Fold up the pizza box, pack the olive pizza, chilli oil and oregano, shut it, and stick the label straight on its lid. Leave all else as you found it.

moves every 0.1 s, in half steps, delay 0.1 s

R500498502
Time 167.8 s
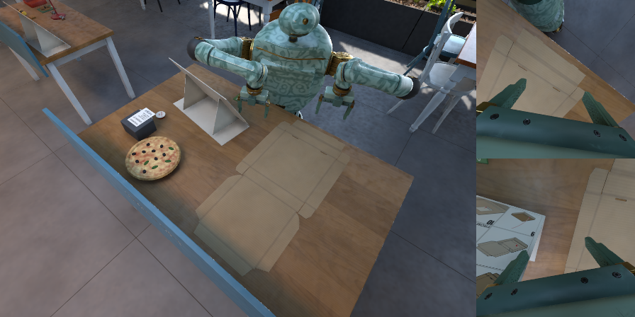C554 R515698455500600500595500469110e455642496 L602693447501600501595500470110e670659451

E490496
R500500500 L500498502 E466485
E438473
E422466
E428468
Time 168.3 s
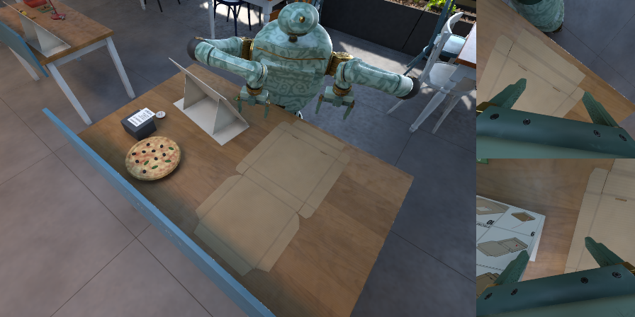C554 R515698455500600500595500469110e455642496 L601693447501600501595500470110e670659451

E453479
hold
hold
hold
hold
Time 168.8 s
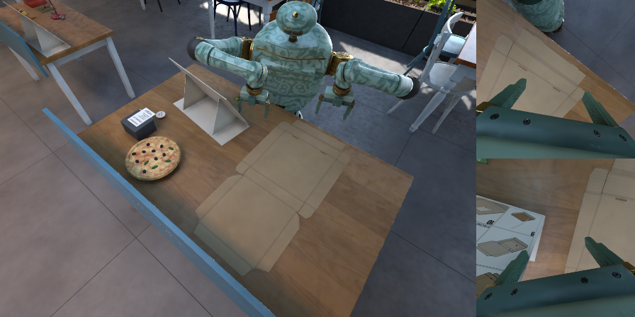C554 R515698455500600500595500469110e455642496 L601693447501600501595500470110e670659451

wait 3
B498503498
B496508496
B494513493
B491518490
B488523487
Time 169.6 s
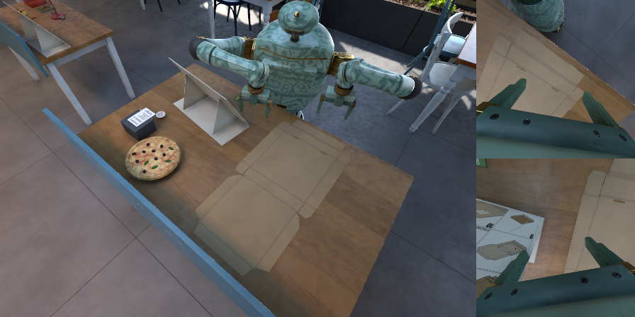C554 R518698457500600500595500468110e460642499 L604693448501600501595500468110e674659450

B486527485
B484532482
B483536480
B481540478
B479543477
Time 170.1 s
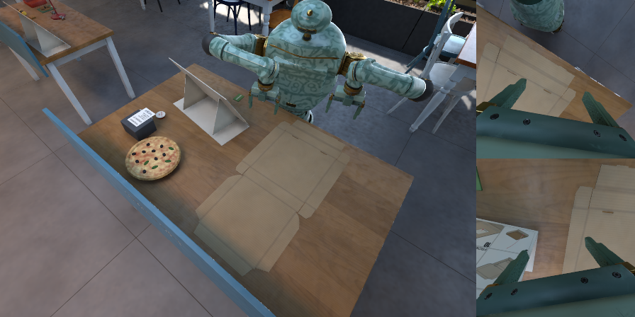C554 R529698462500600500593500462110e472642508 L614693448501600501593500463110e683659447

B478545476
R501498502 B477547474
B476548473
B476549473
B476550472
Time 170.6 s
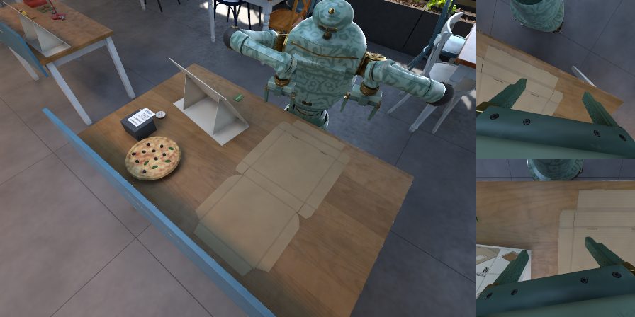C554 R547698470500600500589500454110e495642521 L631693448501600501589500454110e700659440

B476549473
B477548474
B477547474
B478545475
B479543477
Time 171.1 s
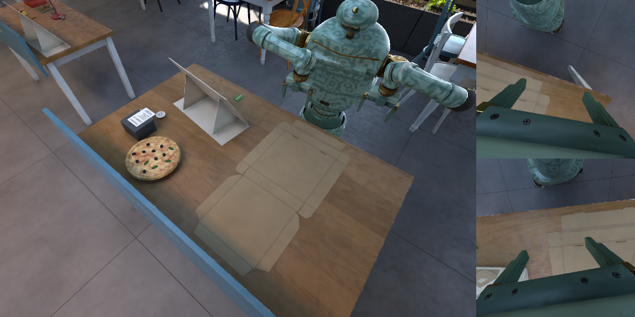C554 R570698478500600500583500444110e527642535 L651693446501600501583500444110e719659430

B480540478
B482536480
B484532482
B487528485
B489523488
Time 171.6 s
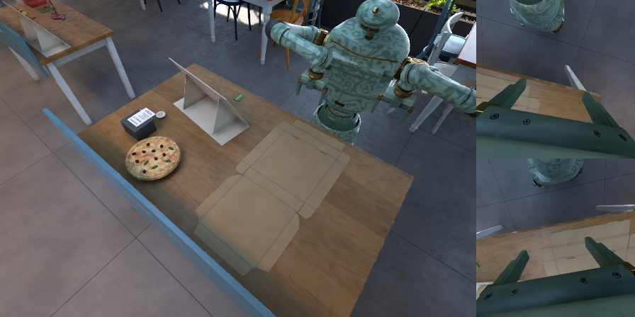C554 R585698481500600500578500438110e543642540 L664693444501600501579500438110e729659423

B491518490
B493513492
B496508495
hold
hold
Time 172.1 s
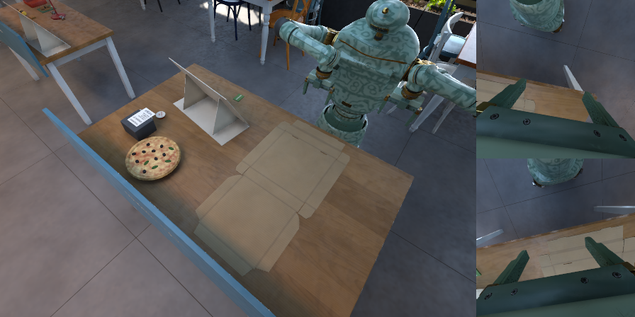C554 R592698482500600500576500435110e553642543 L670693442501600500576500436110e734659419

hold
hold
hold
hold
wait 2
L500500503503498500500
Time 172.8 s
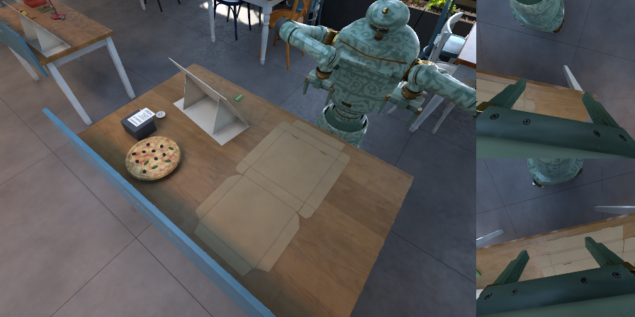C554 R592698482500600500576500435110e553642543 L669693442501600500576500436110e734659419

L495502507506496500500
L492504509508494501500
L490504513511490501500e499502498
L486506517517486501500e494500500
L481508521521482500500e493502498
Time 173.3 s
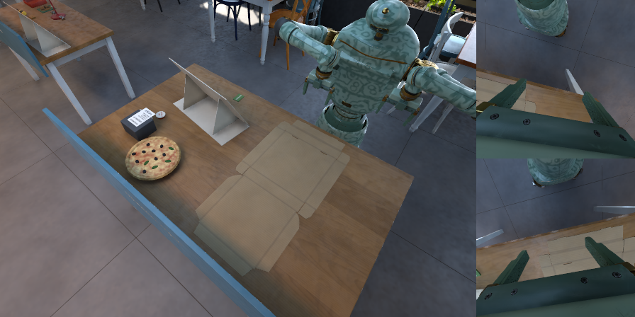C554 R592698482500600500576500435110e553642543 L667694444500600509581505441110e733660419

L480508525524478501500e490506498
L475506529528474499500e493514495
L470504533533470498500e490516495
L466502537537466497500e489512496
L460498539543462495500e489514496
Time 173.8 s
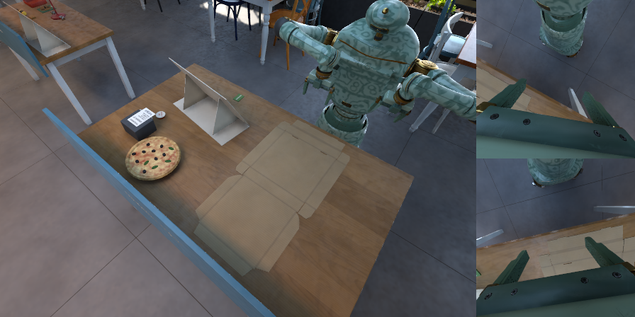C554 R592698482500600500576500435110e553642543 L660696452496594534592516465110e730662417

L454494539548456491500e486516496
L449488538552450487500e486518496
L440482535558446482500e488524495
L434476527563442478500e486522496
L426470518569436470500e485524497
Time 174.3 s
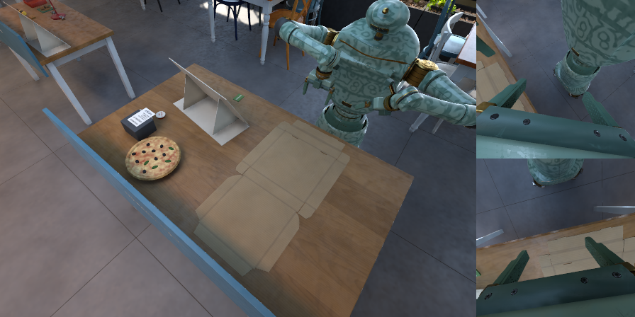C554 R592698482500600500576500435110e553642542 L645693462483569570598506518110e725667416

L417466505574434463500e485526497
L410468487580432458500e485528497
L403474467585430451500e487530498
L400482444592428445500e486532499
L399494421600428441500e484534500
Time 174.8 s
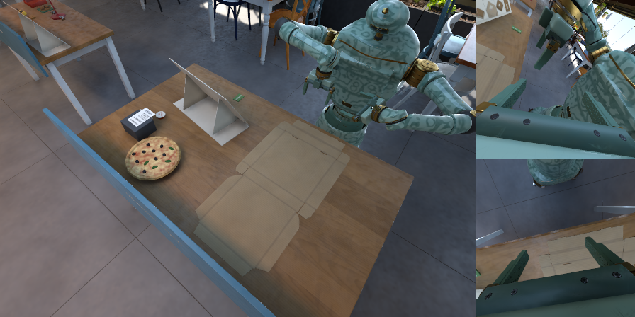C554 R592698482500600500576500435110e553642542 L624685460454528585567449553110e721673415

L402508400604430440500e486534502
L408516389608432442500e486532502
L420514387611438448500e486524502
L429498395610446456500
L439480410606454465500
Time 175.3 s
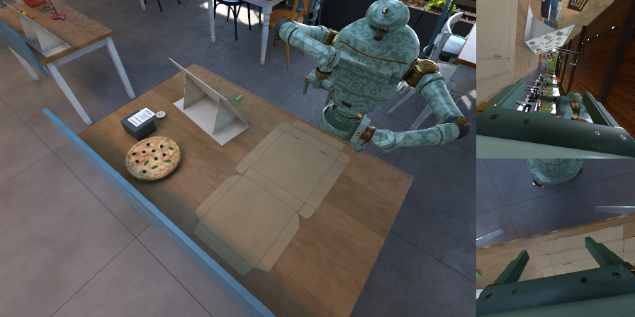C554 R592698482500600500576500435110e553642542 L597687433414495551500401489110e716681415

L446470425607462472500
L453470435606468476500
L459482446607472475500
L467494458606476473500
L471506472606478473500
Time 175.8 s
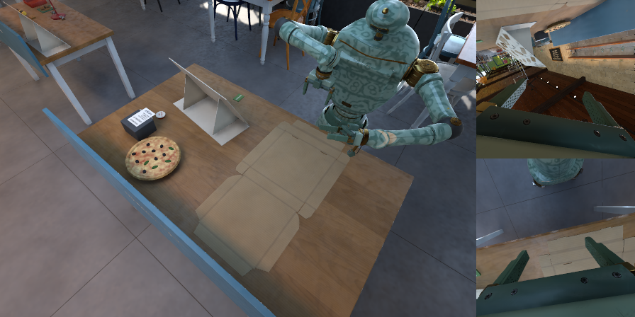C554 R592698482500600500576500435110e553642542 L582682413401493511493461408110e709681415

L473516486603480470500e473490502
L475530498596482465500e466492503
L478546508577482458500e461492504
L485556507551484452500e460492505
L497558505525488450500e461492507
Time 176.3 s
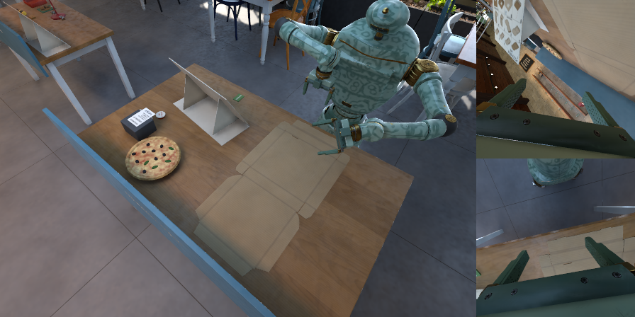C554 R592698482500600500576500435110e553642542 L575689410403524498514549414110e700677416

L507556505511494451500e462492508
L518554503505496451500e465488509
L531550500507494449500e470484507
L543546498510492450500e475480505
L553538494510492450500e481476506
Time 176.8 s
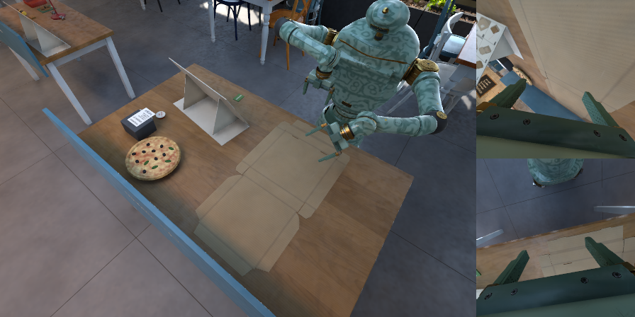C554 R592698482500600500576500435110e553642542 L579706410428569498547547425110e690674418

L560530493509492453500
L561522495508492457500
L561514495506494458500
L559506495506494461500
L554502496504494465500
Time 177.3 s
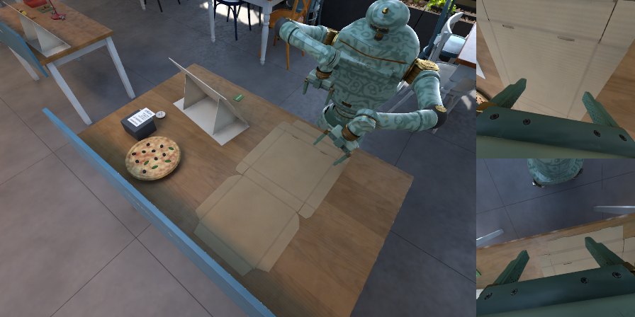C554 R592698482500600500576500435110e553642543 L594714409462593501568528432110e686666419

L550498494502496469500e491486505
L546492492502496475500
L540492495502498477500
L535490494502498480500
L529490497501498483500
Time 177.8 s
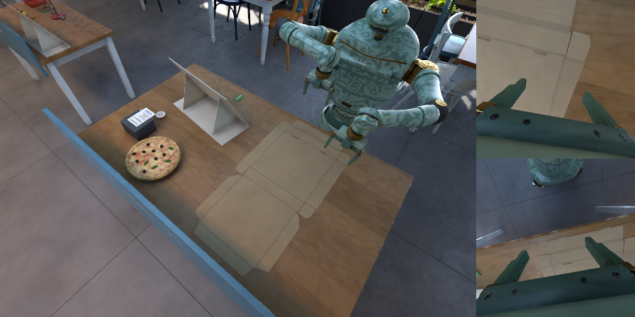C554 R592698482500600500576500435110e553642542 L607713407487599502575512435110e685662420

L523492496501500486500
L516492497499500490500
L511496501499500493500
L508498501
hold
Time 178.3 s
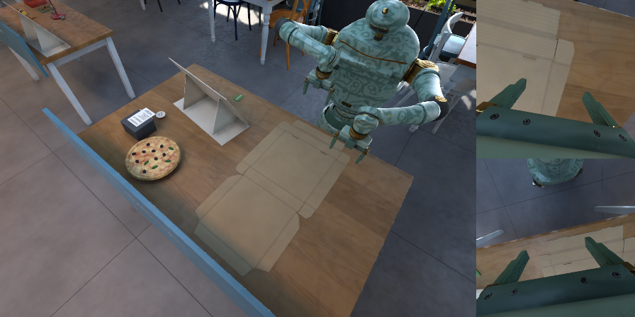C554 R592698482500600500576500435110e553642542 L611711406496600503576505435110e684660421

hold
hold
hold
hold
L501496502
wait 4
R506500500500502497500
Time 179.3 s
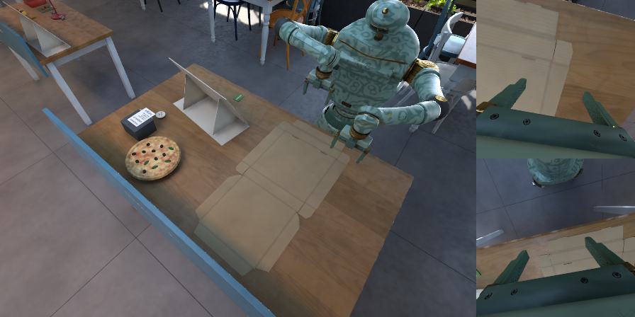C554 R592698482500600500576500435110e553642542 L612711406497600503576504435110e684660421

R512500498499504493500
R517502499499506490500e497504500
R523502496500508484500e498500501 Le500506500
R530502495500510479500e497502503
R536502493499512474500e499504498
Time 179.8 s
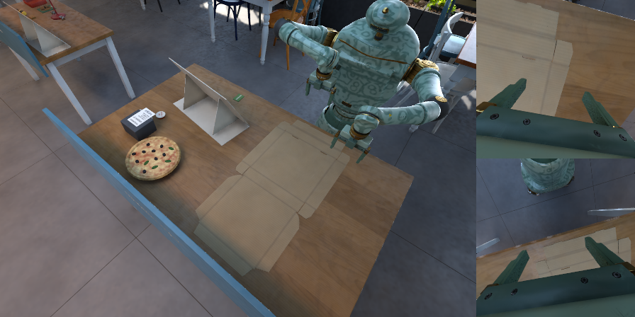C554 R597699481510599499572492431110e552643542 L612711406497600503576504435110e684660421

R541498489499516472500e496510501
R546494487500520466500e494512502
R551490483502524462500e496512498
R554484477503530458500e493518501
R556476470504534452500e493520501
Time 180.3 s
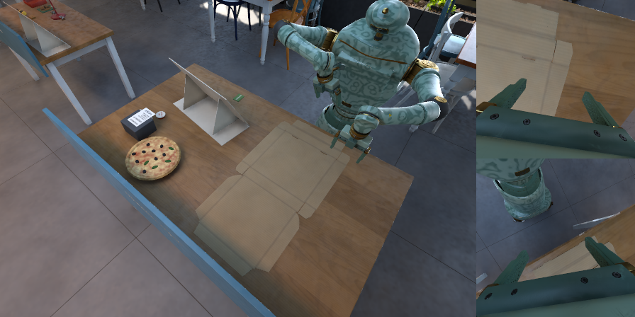C554 R609698477540592496553474419110e552646542 L612711406497600503576504435110e684661421

R555466466506538448500e494514502
R550458457510544444500e493520501
R540450445512550440500e493522501 L500500500
R528444437515554437500e493520504
R513438431520558433500e493522504
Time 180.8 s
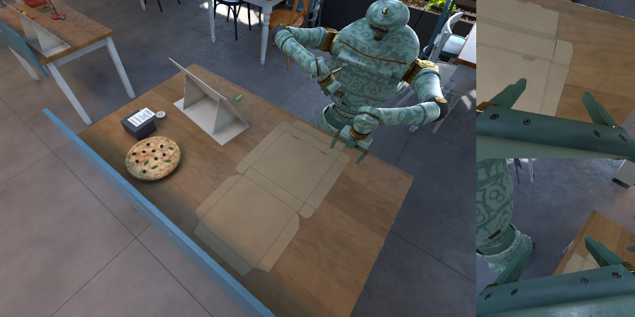C554 R622685463578558475492470405110e550651542 L612711406497600503576504435110e684661421

R494438421524562432500e493522504
R470442412528566429500e491528505
R447450406533570425500e491528505
R424462407537572424500e493526504
R402476410540572421500e492528506
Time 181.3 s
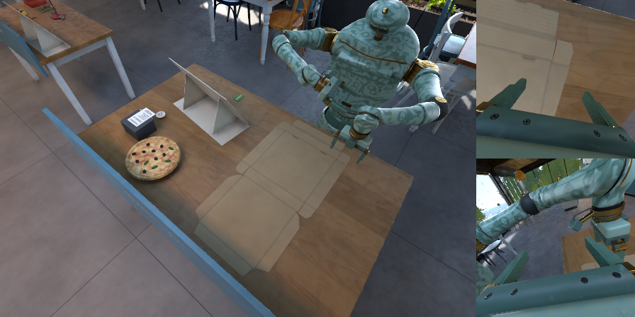C554 R615672441578520440437517424110e548656542 L612711406497600503576504435110e684661421

R383494418543572418500e494526505
R371514429546574419500
R368530444548572417500
R381532459547564407500
R407524474544554400500
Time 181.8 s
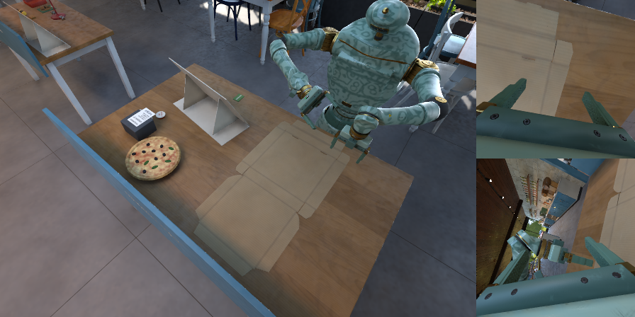C554 R579675421530511405461592498110e547662543 L612711406497600503576504435110e684661421

R430518483540548395500e499518498
R444520490537544392500e499524496
R456530495537540392500e500518494
R469534500538538394500e502512493
R478540508541538397500e502510493
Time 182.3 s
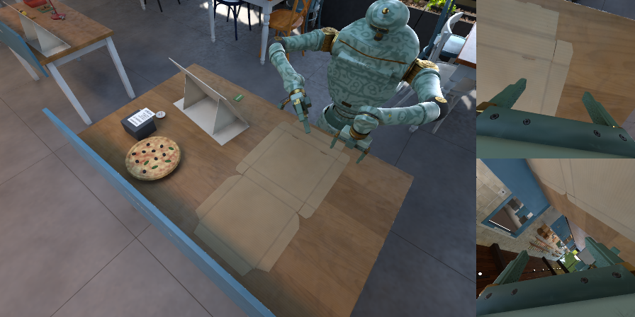C554 R565681418511526404554580528110e547665542 L612711406497600503576504435110e684661421

R476558518551542409500e505504488
R469570529558546429500e507496486
R470572539558546448500e507490484
R472564547557546459500e509486482
R477554554557544465500e510488484
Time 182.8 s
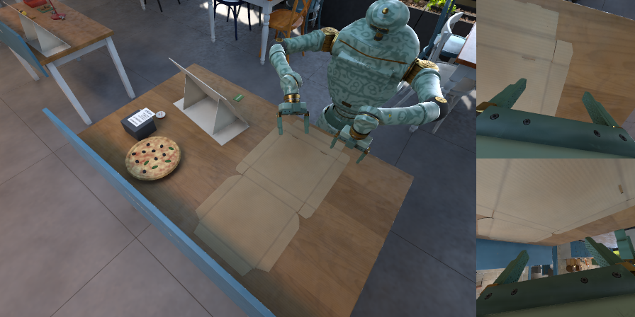C554 R557699425505564423599509514110e548666539 L612711406497600503576504435110e684661421

R484544558551542470500e509490482
R487534559547542475500e508490485
R488526557546540480500e510490487
R491518555541534483500e510490484
R493510553536532487500e508490488
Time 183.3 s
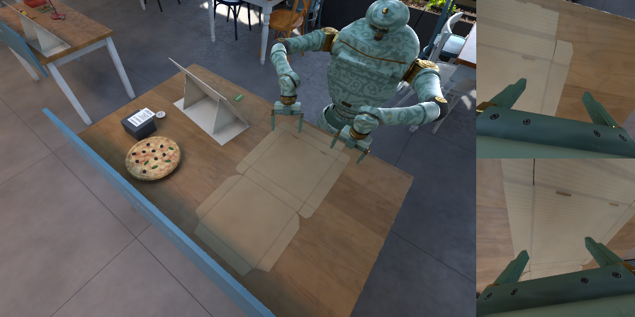C554 R552711441503592462594484469110e551663535 L612711406497600503576504435110e684661421

R495506549533530493500e507494489
R495504544530524495500e507494489
R494500539527522495500e507496489
R496496535523520496500e506494492
R496496529518516500500e505496493
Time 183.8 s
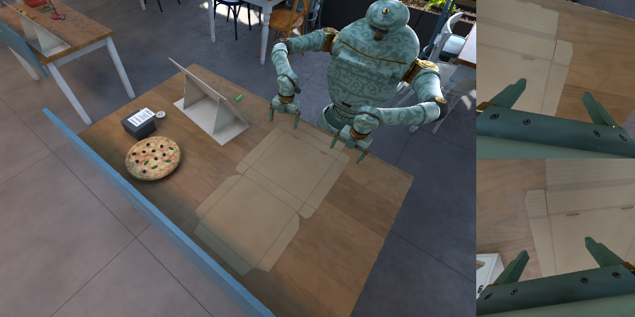C554 R551712453504599487582489443110e552662532 L612711406497600503576504435110e684661421

R497494524516512500500e505496493
R497496518513510500500e505496496
R498496513508506501500e503496497
R498496510506504500500e502498499
R500498506
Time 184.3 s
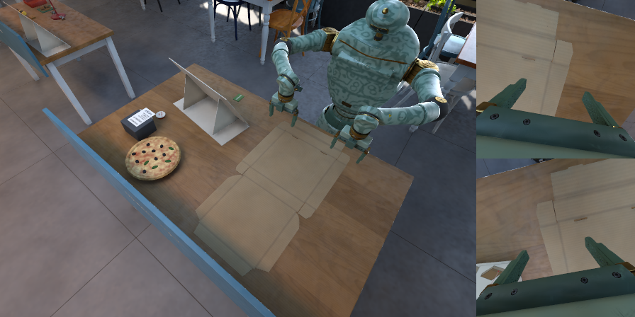C554 R550711458504600497576495436110e553661531 L612711406497600503576504435110e684661421

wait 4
R501498502
hold
hold
R501498502
hold
hold
R501506502 L500506500
R500520500e492526497 L500520500e499526493
R500534500502500499500e486542496 L500534500502500499500e500542484
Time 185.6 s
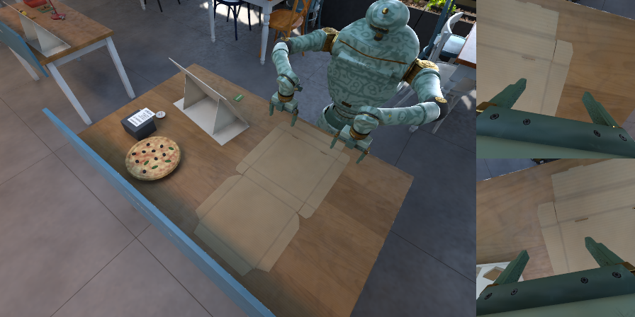C554 R550711458503600497576496436110e553661532 L612711406497600503576504435110e684661421

R499536498e483540499 L499536498e501540483
R502516499498500501500e486522502 L500516500e505520488
R504498505 L504498505498500501500
R504492505 L504492505
hold
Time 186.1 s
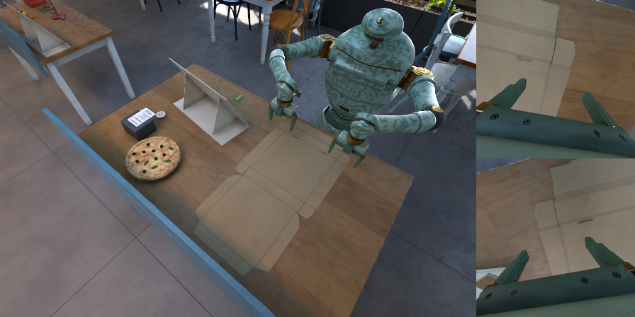C554 R550717458503600497576496436110e549668532 L612717406497600503576504435110e685668417

hold
hold
R494518508500500500464 L507518496500500500464
R489532512 L513534491
R491526508 L509526492
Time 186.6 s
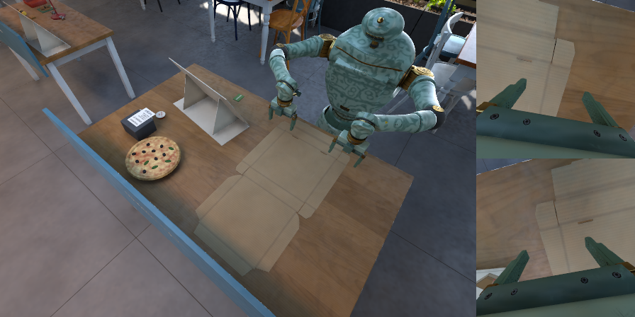C554 R550720459503600497576496436090e548671533 L613720406497600503576504436081e686671417

L503506497
hold
hold
hold
hold
hold
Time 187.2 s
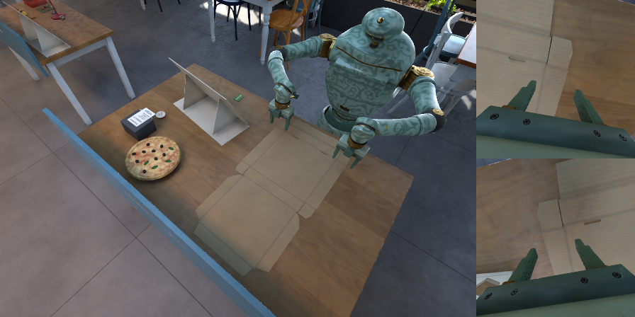C554 R549723459503600497576496436074e548672533 L613723405497600503576504436074e686671416

R499528496 L495530504
R497554490 L491558508498500501500
R496554493 L493558504
R500536497 L498536501
R501516502 L501516504
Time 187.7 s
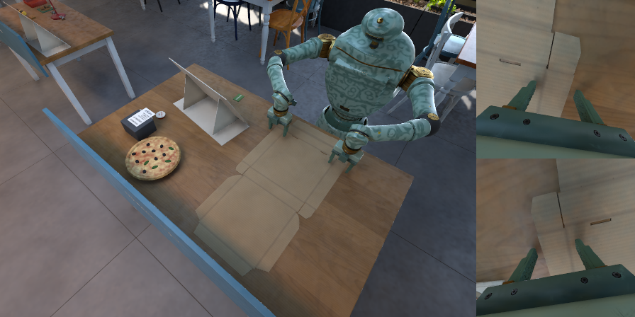C554 R548733458503600497576496436074e549678531 L612733405496600503576504436074e685678416

hold
hold
hold
R508504494 L492504506
R517504489 L485504513
R521504485 L480504517
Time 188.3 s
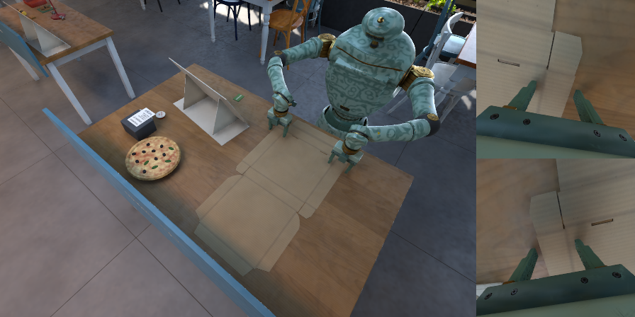C554 R549733457503600497576496436073e549678530 L611733407496600503576505436073e684678417

R520504483 L480504517
R517504486 L485504516
L486504514
R517504489
hold
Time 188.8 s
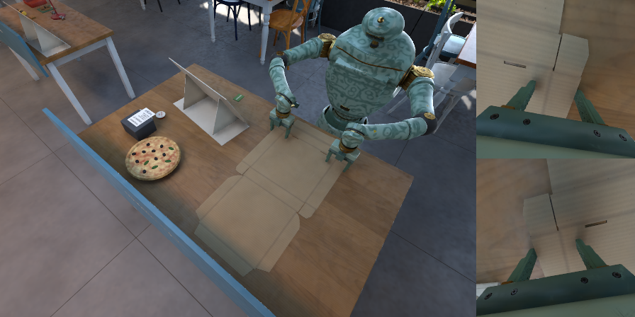C554 R550733456502600498576498435076e550677529 L610733408498600501577503436076e682677417

hold
R518502487 L485502516
R521500485 L482500518
R521492485500500497507 L482492518501500502500
R523482483502500499500 L480482520500500500500
R524476485501498502500 L481476521499502498500
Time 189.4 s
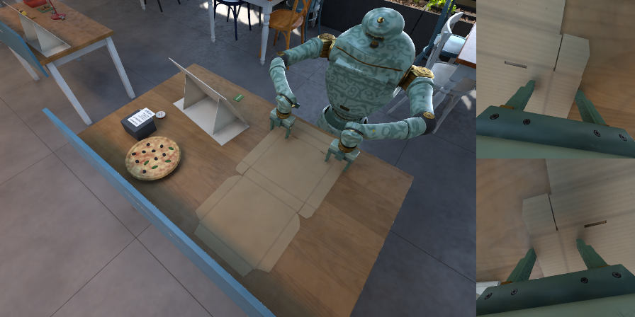C554 R550732455500600501576501435079e551676527 L609733408500600500577500436079e680676418

R527476485501498502500 L481474524497502497500
R530480483499500498500 L477478525
R527482482 L478482524505502506504
R508488501488498486500 L501490507512502514500
R486502520484498482500 L524502488516500518500
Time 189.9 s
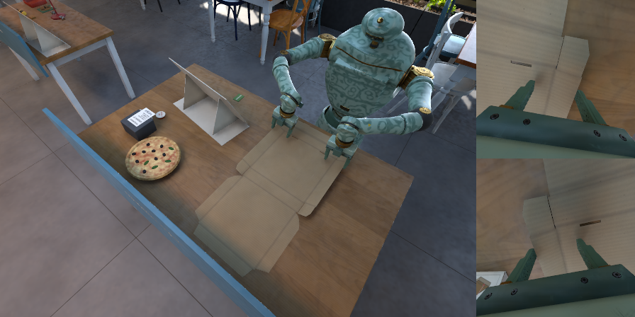C554 R551727454496600504576506435078e552673526 L608728409504600496576495435078e679673419

R480518520490500488500 L523520483
R489528512496500495500 L513528491503500503500
R500526503 L503524500
R506514498 L495514504
R517504489 L486506514
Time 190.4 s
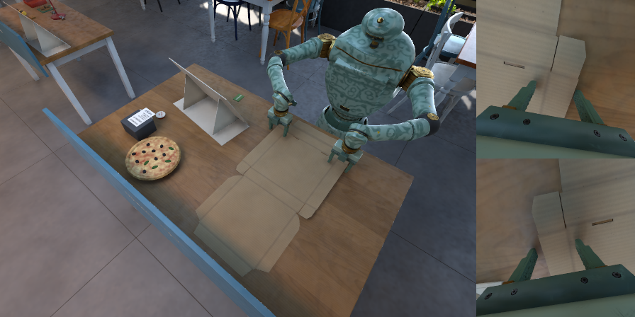C554 R548733457504600497576495435074e549678531 L611733406496600502576504436074e685677417

R521500482 L480500520
R518496484503500503500 L482496516497500497500
R520492486504500505500 L483492517496500495500
R520488486504500505500 L483486517496500495500
R521484485504498505500 L483484520497502497500
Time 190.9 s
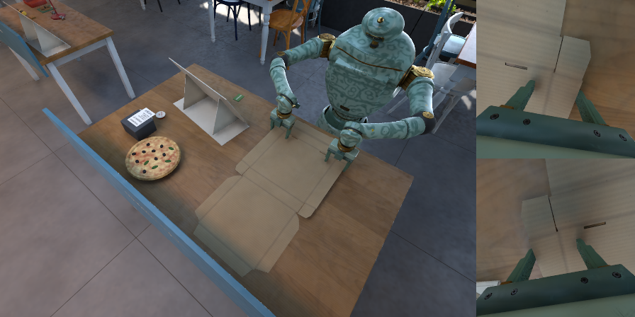C554 R550732455499600501576502435079e552676526 L609732408501600498577498436079e679675419

R524482485 L481482521500502500500
R524482485497498497506 L481484521503500503505
R525482484495500494500 L480482522
R525482484 L478482524505502506500
R524484485494498492500 L480484522506502508500
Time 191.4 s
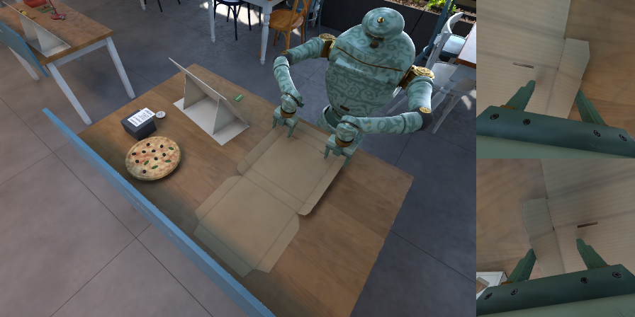C554 R552727454496600504576506435078e554673524 L607728409505600496577494436077e676672420

R520486486492500491500 L483488517508500509500
R515492490494500492500 L488494513506500508500
hold
hold
hold
